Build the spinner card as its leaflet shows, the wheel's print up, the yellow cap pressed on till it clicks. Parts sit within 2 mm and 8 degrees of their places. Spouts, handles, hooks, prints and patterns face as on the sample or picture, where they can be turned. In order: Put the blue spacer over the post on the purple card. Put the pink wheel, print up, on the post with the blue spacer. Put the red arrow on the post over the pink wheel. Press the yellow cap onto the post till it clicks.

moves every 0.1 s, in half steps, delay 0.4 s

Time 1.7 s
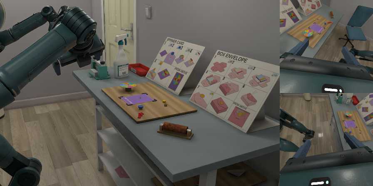C519 R457546453480559578587474542110e417548367 L427550579562554443431502427110e328555591

hold
B502502501
B505506503
B511511506
B516517509
B521522512
B524527514
B528530516
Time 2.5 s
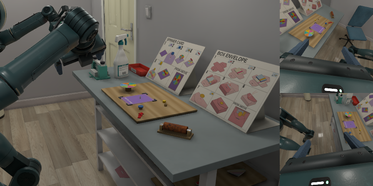C519 R458546456479559578586473543110e418548369 L427550581563554443432503427110e328555592

B530533517
B532535518
B532536518
B532535519
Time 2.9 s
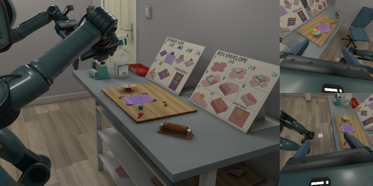C519 R467546472476559577585473546110e429548382 L431550596565554446435502424110e331555602

B531534518
B529532517
B527529515
B523525513
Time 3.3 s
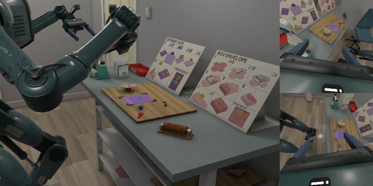C519 R479546496472559576582474551110e446548404 L436551618568554450439502421110e336555618

B519520511
B514515508
B510510505
B504504503
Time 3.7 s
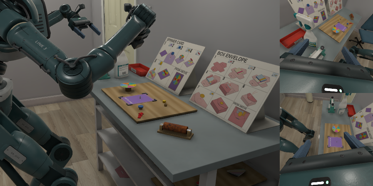C519 R488546519468559574579474555110e460548425 L439551638570554453443502418110e339555634

hold
hold
hold
hold
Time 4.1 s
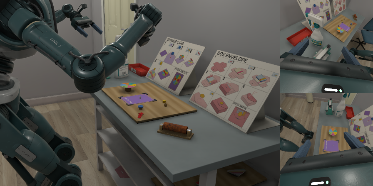C519 R492546529466559573578474557110e467548436 L441551647571554455445502417110e341555642

R509514513497516503500
R520530525495530507460
R524534527495536507460
R523534523494536508460
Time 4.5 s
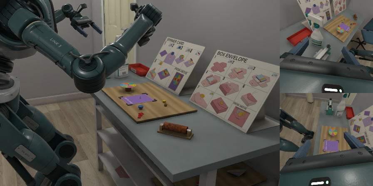C519 R492546528466559574578474557110e468548436 L440550646571554455445502416110e340555641

R522536518494536508460
R523536517495536507460
R522536513495536507460
R521536508494536508464
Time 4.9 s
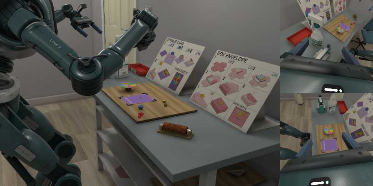C519 R496552533480560577590479539093e466550436 L440550646571554455445502416110e341555641

R518536505494536508500
R518534502494538505500
R517534498494536505500
R514536495494536508500
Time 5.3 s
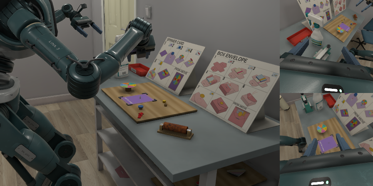C519 R501560537498563578598486514057e464552435 L440550646571554455445502416110e341555642

R513536491494536508500
R512534489494536508500
R509532486495536507500
R507534483495536507500
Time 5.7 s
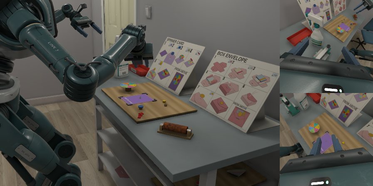C519 R505568537515567573599492487034e462553434 L440550646571554455445502416110e341555642

R503534479494536508500
R500532476494536508500
R499530474494538508500
R496530471494538508500
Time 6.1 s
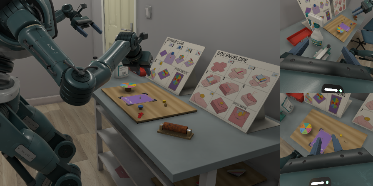C519 R507575534530571564592497460034e460556433 L440550646571554455445502416110e341555642

R492530470494536508500
R489530467494536508500
R485528465494536508500
R482526465494534508500
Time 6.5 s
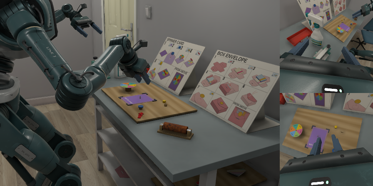C519 R507582529542576550577500436034e457560434 L440550646571554455445502416110e341555642

R484522466495532507500
R486518472496526504500
R490510485497514503500
hold
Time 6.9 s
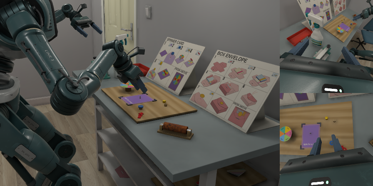C519 R504589521549581534556501417034e454563434 L440550646571554455445502416110e341555642

hold
R503500500500500500500
hold
R500498500
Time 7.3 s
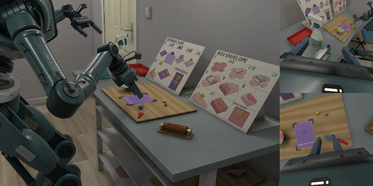C519 R501592516551583524543500409034e451566434 L440550646571554455445502416110e341555642

hold
hold
hold
R506510500
R511520503
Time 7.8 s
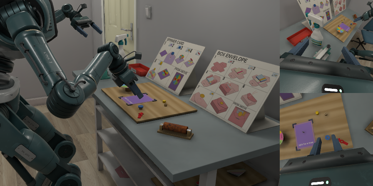C519 R502592516551583524542500409034e451566434 L440550646571554455445502416110e341555642

R512524505
R511522503
R507522502
R504522502
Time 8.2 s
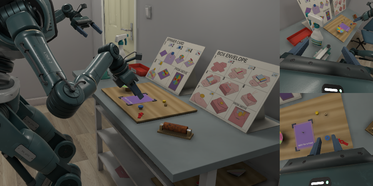C519 R502594517551583524542500409034e451566434 L440550646571554455445502416110e341555642

R501518501
R500512500
R500506500
hold
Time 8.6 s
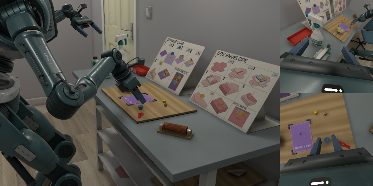C519 R505599517551583524542500409034e450567435 L440550646571554455445502416110e341555642

hold
R500500500500500500481
hold
hold
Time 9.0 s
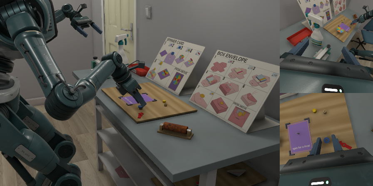C519 R505601517551583524542500409034e449568435 L440550646571554455445502416110e341555642

hold
hold
hold
hold
hold
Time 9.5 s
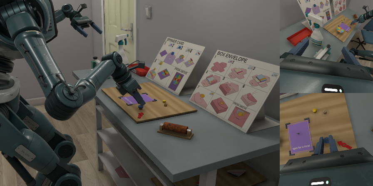C519 R505601517551583524542500409015e449568435 L440550646571554455445502416110e341555642

R500500500500500500519
hold
hold
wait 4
R501504501
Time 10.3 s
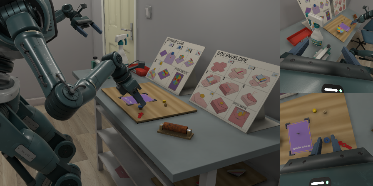C519 R505601517551583524542500409034e449568435 L440550646571554455445502416110e341555642

R501506501
R501506501
R500504500
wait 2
R500500500500500500481
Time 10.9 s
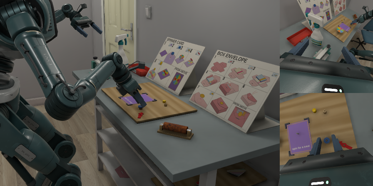C519 R505602518551583524542500409034e449568435 L440550646571554455445502416110e341555642

hold
hold
hold
hold
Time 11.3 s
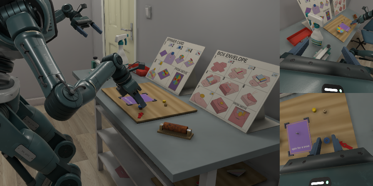C519 R505602518551583524542500409034e449568435 L440550646571554455445502416110e341555642

hold
hold
hold
R500500500500500500519
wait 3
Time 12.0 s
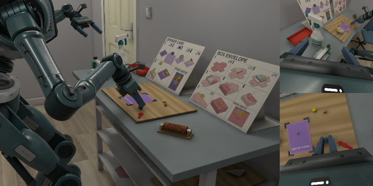C519 R505602518551583524542500409015e449568436 L440550646571554455445502416110e341555642

hold
hold
hold
R501504499
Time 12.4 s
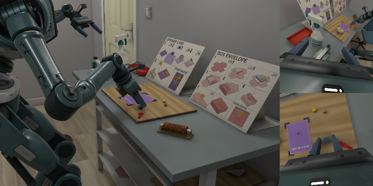C519 R505602518551583524542500409034e449568436 L440550646571554455445502416110e341555642

R501504499500500500481
hold
hold
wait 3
R501500499500500500495
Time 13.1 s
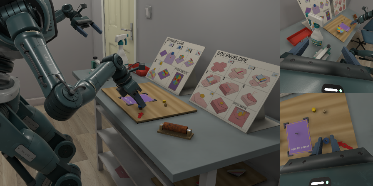C519 R505603518551583524543500409021e449568435 L440550646571554455445502416110e341555642

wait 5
R501490499
R501478501
R502472517
R498476537
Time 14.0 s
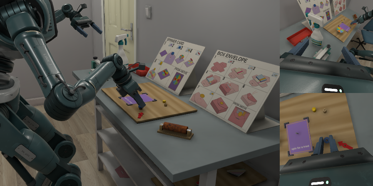C519 R505603518550583524543501410019e449568435 L440550646571554455445502416110e341555642

R495486555
R497494569
R499498574
R497500572e526508565
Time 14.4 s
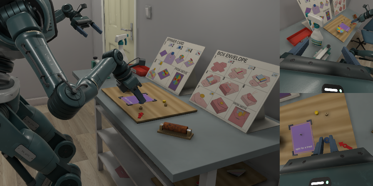C519 R505598520550583524543500410019e451568437 L440550646571554455445502416110e341555642

R496502562e531494550
R499506549e529486536
R498510534500500500500e520488522
R499512523e512492513
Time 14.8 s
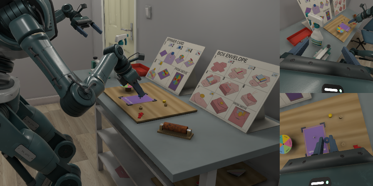C519 R504597535550583524543500409019e456572451 L440551646571554455445502416110e341555642

R499514511
R501512504
hold
hold
